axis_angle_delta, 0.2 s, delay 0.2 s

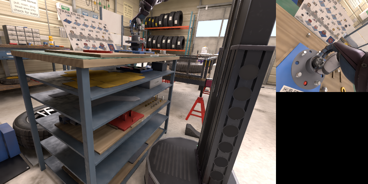R 440 -167 1002, 0 0 -100, 93 -36 0, 41, tips 12 12 105, 20 65 105, 5 65 105, -8 35 52, -18 33 47. Base. Camera 131 707 891, 28 -91 -30, -95 -31 5

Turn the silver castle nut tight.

position: -0.1 -0.1 0.0; rotation: -0.02 0.03 1.00 9.2; gripper: 4.0; thumb: 0.0 0.0 0.0; index: 0.0 0.0 0.0; middle: 0.0 0.0 0.0; ring: 0.0 -0.1 0.2; little: 0.0 0.0 0.2
